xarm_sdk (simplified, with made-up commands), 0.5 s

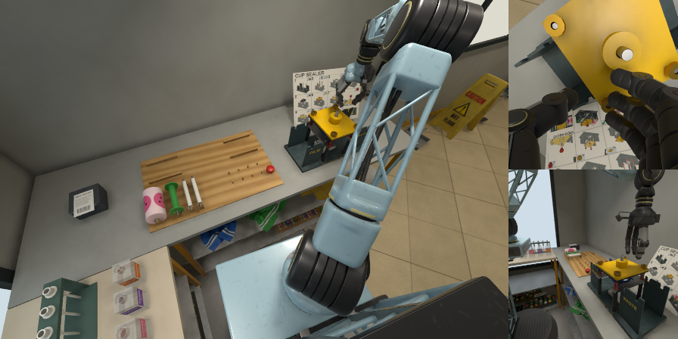R 674 -517 289, -1 0 -100, 50 86 0, 36, tips 0 -31 176, 30 29 178, 0 29 178, -30 28 178. Base. Head -19 53. Camera 10 178 889, 57 -20 -80, -33 -94 0
arm.set_servo_cartesian([674.3, -517.3, 289.5, -179.9, -0.6, 149.7])
arm.set_gripper_position(202)
arm.move_thumb(0.0, -31.1, 176.1)
arm.move_index(30.3, 28.7, 178.2)
arm.move_middle(0.0, 28.5, 178.3)
arm.move_ring(-30.3, 28.1, 178.2)
base.move(0.0, 0.0, 0.0)
head.move(-19.2, 53.1)

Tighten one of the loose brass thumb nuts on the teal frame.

arm.set_servo_cartesian([713.4, -511.2, 284.5, -180.4, -0.4, 196.8])
arm.set_gripper_position(200)
arm.move_thumb(0.0, -31.5, 176.4)
arm.move_index(30.3, 29.2, 178.4)
arm.move_middle(0.0, 28.9, 178.3)
arm.move_ring(-30.3, 28.2, 178.3)
